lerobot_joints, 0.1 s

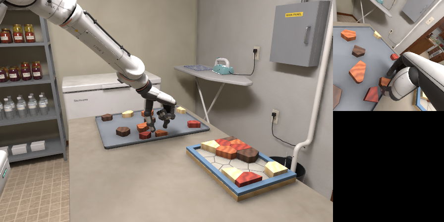R joints -26 39 91 -31 17 31, 715 317 894, 0 0 -100, 96 26 0, 24, tips 21 35 177, 22 98 178, 9 62 106, -14 57 94, -30 55 84. Torso joints 554. Base. Camera 388 -586 1283, 35 88 -32, 93 -38 -2
{"j1.pos": -26.1, "j2.pos": 39.2, "j3.pos": 91.3, "j4.pos": -31.3, "j5.pos": 16.7, "j6.pos": 30.7, "grip.pos": 18, "thumb_x.pos": 21.4, "thumb_y.pos": 34.8, "thumb_z.pos": 176.5, "index_x.pos": 21.7, "index_y.pos": 98.4, "index_z.pos": 177.7, "middle_x.pos": 9.0, "middle_y.pos": 61.7, "middle_z.pos": 105.5, "ring_x.pos": -13.7, "ring_y.pos": 57.2, "ring_z.pos": 93.6, "little_x.pos": -30.2, "little_y.pos": 55.5, "little_z.pos": 84.3, "t1.pos": 553.7, "forward.pos": 0.0, "left.pos": 0.0, "turn_left.pos": 0.0}

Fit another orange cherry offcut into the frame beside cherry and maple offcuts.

{"j1.pos": -26.1, "j2.pos": 40.2, "j3.pos": 91.6, "j4.pos": -33.5, "j5.pos": 15.4, "j6.pos": 33.6, "grip.pos": 18, "thumb_x.pos": 21.5, "thumb_y.pos": 34.4, "thumb_z.pos": 176.6, "index_x.pos": 21.5, "index_y.pos": 98.4, "index_z.pos": 177.6, "middle_x.pos": 8.9, "middle_y.pos": 61.7, "middle_z.pos": 105.7, "ring_x.pos": -13.9, "ring_y.pos": 57.3, "ring_z.pos": 92.9, "little_x.pos": -29.5, "little_y.pos": 55.3, "little_z.pos": 83.7, "t1.pos": 553.7, "forward.pos": 0.0, "left.pos": -0.1, "turn_left.pos": 0.0}
